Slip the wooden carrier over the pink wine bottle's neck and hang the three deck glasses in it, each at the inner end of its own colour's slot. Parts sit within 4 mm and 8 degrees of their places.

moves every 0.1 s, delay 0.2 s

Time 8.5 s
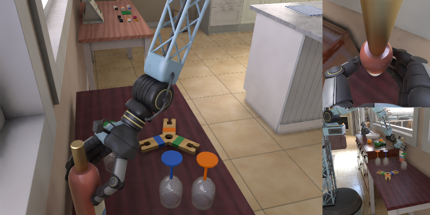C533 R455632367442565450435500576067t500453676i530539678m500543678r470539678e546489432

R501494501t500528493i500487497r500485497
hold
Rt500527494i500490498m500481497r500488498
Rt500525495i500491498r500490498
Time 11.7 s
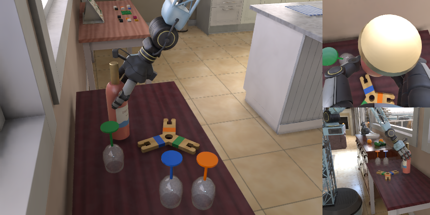C533 R461626462442582501499498600067t500453676i530536678m500544678r470537678e565473450

Rt500522496m500482497r500492499
R501497499
hold
R501499499
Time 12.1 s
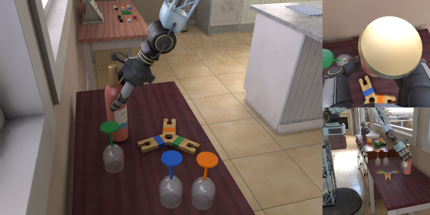C533 R461627462442582502500498600067t500453676i530536678m500544678r470537678e563474448

R501502499500500499500e500504503
R501505500e498507503
R501505501e497505500
R501503499e497504499
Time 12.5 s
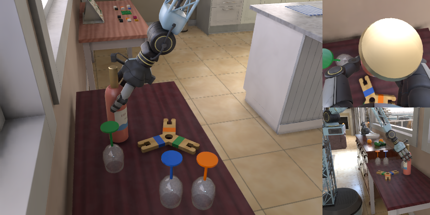C533 R461629462443582502501498600067t500453676i530536678m500544678r470537678e562475448

R501502499e498503499
R501501500e498503500
Re499502501
hold
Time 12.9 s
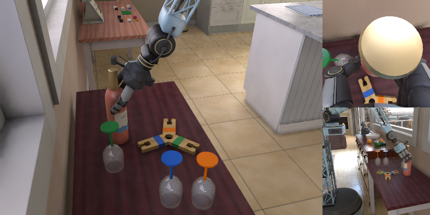C533 R461630462443582502500498600067t500453676i530536678m500544678r470537678e561477448

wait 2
R500498500
hold
R500498500
hold
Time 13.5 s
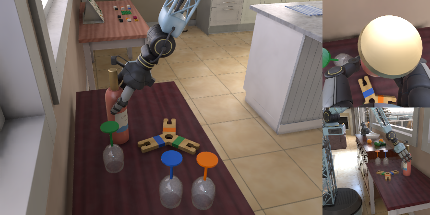C533 R461630462443582502500497600067t500453676i530536678m500544678r470537678e561476448

R501498500
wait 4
R500500500t500511498i500496499m500491498r500496499
Rt500501500i500499500m500499500r500499500
Rt500499500i500501500m500501500r500501500
hold
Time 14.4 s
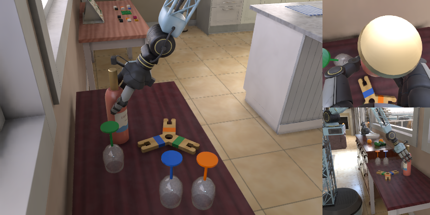C533 R461630462443582502500497600069t500452676i530536678m500544678r470537678e561476448

Rt500499500i500502500m500501500r500502500
Rm500501500r500502500
Rt500496500i500506500m500505500r500506500
Rt500492500i500512500m500508500r500512500
Rt500488500i500516500m500510500r500515500
Rt500492500i500513500r500512500
Rt500497500m500503500
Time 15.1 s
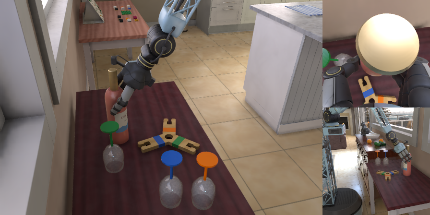C533 R461630462443582502500498600082t500446676i530545678m500551678r470546678e561476448

Rt500501500
hold
hold
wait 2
R508495499t500501500r500499500
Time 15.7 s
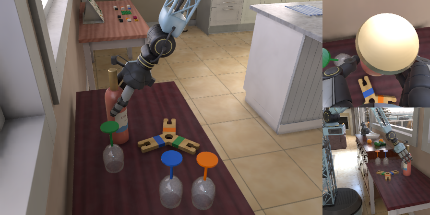C533 R461630462443582502500498600091t500442676i530555678m500555678r470555678e561476448

R516490499t500505500i500498500m500498500r500497500
R526483500500501499500t500501500i500499500m500499500r500499500
R533480499500502498500t500503500i500498500r500498500
R541490496500505494500t500499500i500499500r500501500
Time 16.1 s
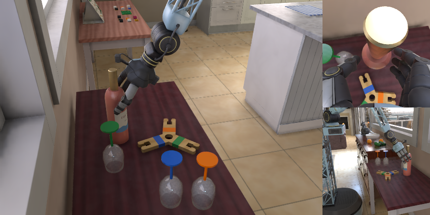C533 R467627462443582503501498600088t500444676i530554678m500555678r470554678e564470446

R546504491499509490500t500499500
R546516489499512487500t500499500
R545522489499514485500
R543524489498514485500
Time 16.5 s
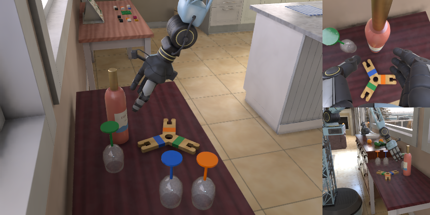C533 R486627459454588508513498599088t500444676i530554678m500555678r470554678e563461435

R542525490497513486500
R542526491496513486500
R541527490496514486500
R540529489495513486500e496517514
